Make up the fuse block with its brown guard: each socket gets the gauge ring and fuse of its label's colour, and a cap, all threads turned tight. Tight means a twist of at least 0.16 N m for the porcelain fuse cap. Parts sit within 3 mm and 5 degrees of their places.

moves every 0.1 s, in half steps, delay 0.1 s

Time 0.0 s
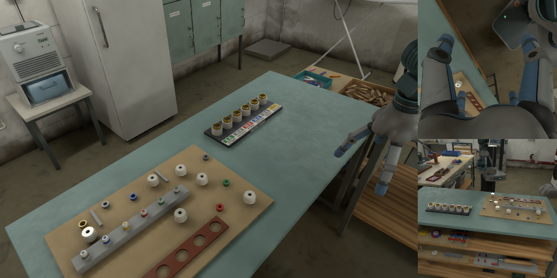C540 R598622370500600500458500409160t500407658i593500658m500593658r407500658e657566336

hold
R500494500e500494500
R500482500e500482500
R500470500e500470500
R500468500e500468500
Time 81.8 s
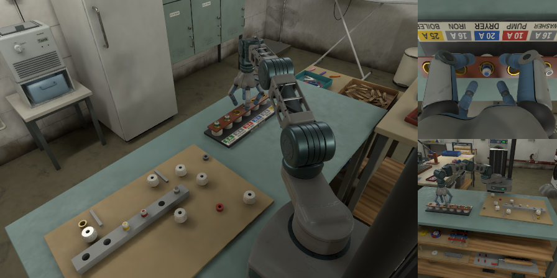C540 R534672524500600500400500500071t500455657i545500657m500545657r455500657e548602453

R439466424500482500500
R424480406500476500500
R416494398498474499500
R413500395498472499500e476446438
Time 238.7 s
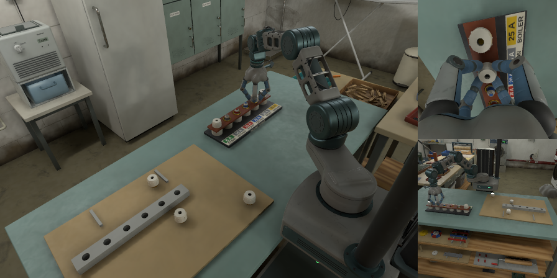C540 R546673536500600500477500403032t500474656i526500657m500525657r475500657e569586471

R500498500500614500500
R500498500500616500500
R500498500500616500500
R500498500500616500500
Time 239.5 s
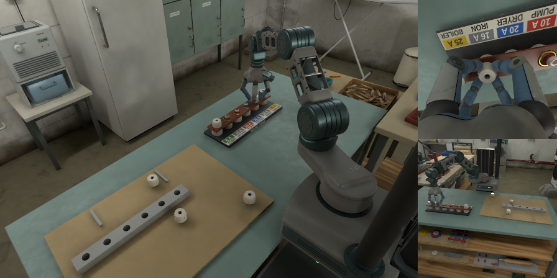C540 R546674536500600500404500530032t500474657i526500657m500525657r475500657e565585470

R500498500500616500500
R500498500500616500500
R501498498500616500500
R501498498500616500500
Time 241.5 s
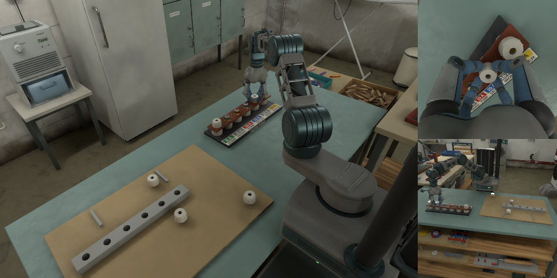C540 R546674536500600500562500422032t500476656i526500657m500528657r475500657e557590467

Rt500509496i482500492m500481492r518500492
Rt500503499i494500498m500493498r506500498
Rt500499500i501500500m500501500r499500500
Rt500497500i503500500m500503500r497500500
R503502497t500495500i504500500m500505500r495500500
Rt500492500i506500499m500506499r492500500
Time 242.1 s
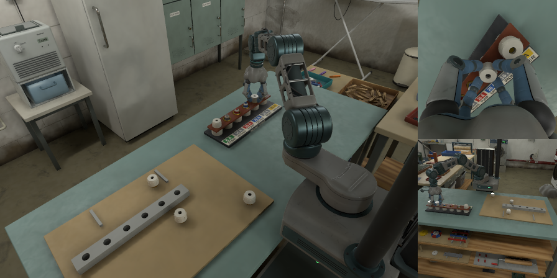C540 R546673536500600500562500421036t500474657i528500658m500529658r474500657e557590467

R500500500t500492501m500504500r494500501
Rt500495501i503500500m500501500r496500500
R500496500t500499500r499500500
R500480500t500501500
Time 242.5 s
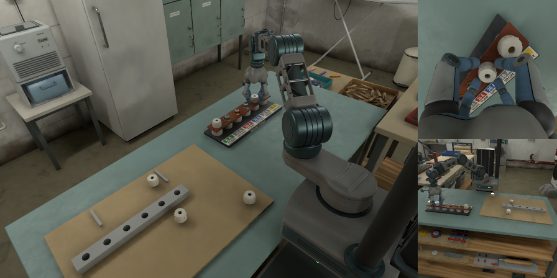C540 R546674535500600500561500421049t500466657i534500657m500534657r467500657e557590467

R500460500
R494434493
R484420481500496500500
R457430450500478500500
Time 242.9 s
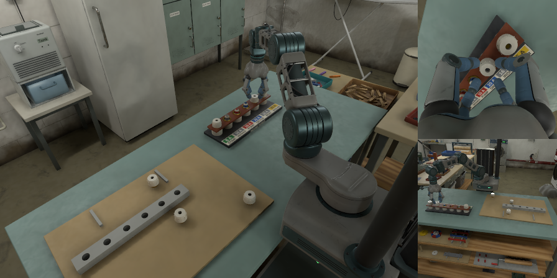C540 R546666535500600500561500421049t500466657i534500657m500534658r466500657e557587465

R429456420498456499500
R414480404498442499500
R414494400498436499500
R416498400500434500500
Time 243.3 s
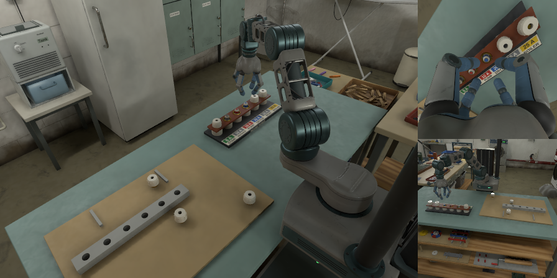C540 R533656521500600500580500440049t500466657i534500657m500534658r466500657e551577452

R414500400500432500500
R412500399498432499500
R413500401498434499500
R413500401498434499500
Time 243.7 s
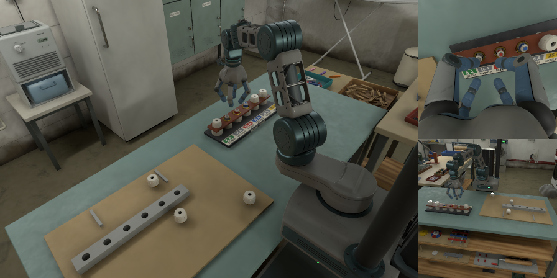C540 R518656503500600501598500478049t500466657i534500657m500534658r466500657e543570437

R414500400500434500500
R414500400500434500500
R413498401497434501500
R413498401497434501500
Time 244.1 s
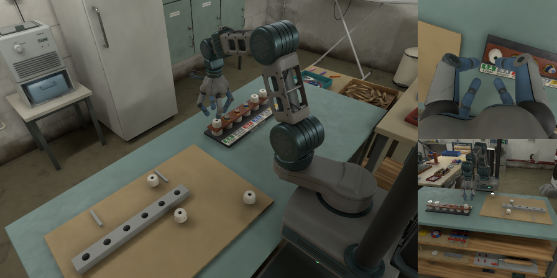C540 R497656479500600501595499532049t500466657i534500657m500534658r466500657e537567424

R413500401498434499500
R414500400500434500500
R414500400500434500500
R413500401500434500500
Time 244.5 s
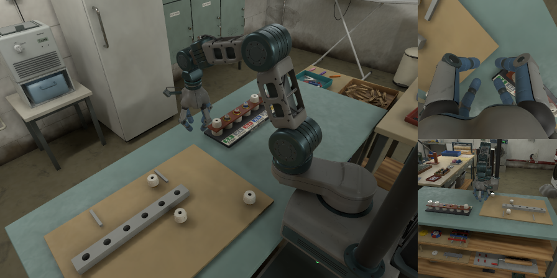C540 R481655461500600500573500568049t500466657i534500657m500534658r466500657e531567415

R413500401497434501500
R414500400497434501500
R415502402499434502500
R416506405500436500500
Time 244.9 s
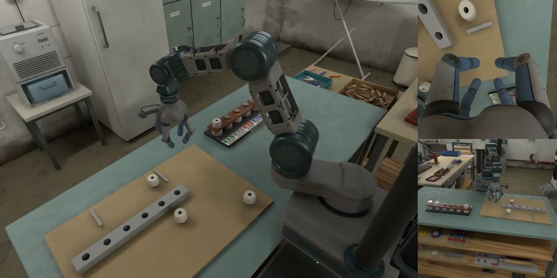C540 R460655438500600500528500596049t500466657i534500657m500534658r466500657e522569408

R421514409500438500500
R435534427499446502500
R454552446499452502500
R476560474499462502500
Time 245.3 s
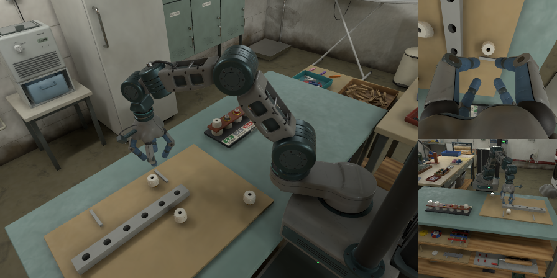C540 R444659419501600500483500599049t500466657i534500657m500534658r466500657e511575401

R493556491499472502500
R502542501499486502500
R501528503
hold
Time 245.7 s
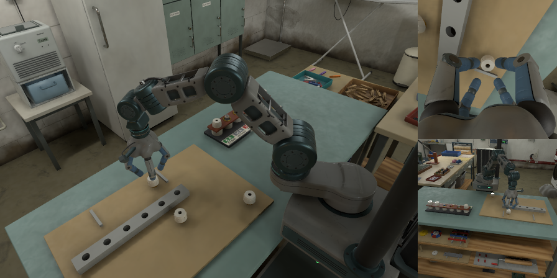C540 R441669416501600500463500593049t500466657i534500657m500534658r466500657e506579401

R500504500500500500500
hold
R500500500
hold
R500508500
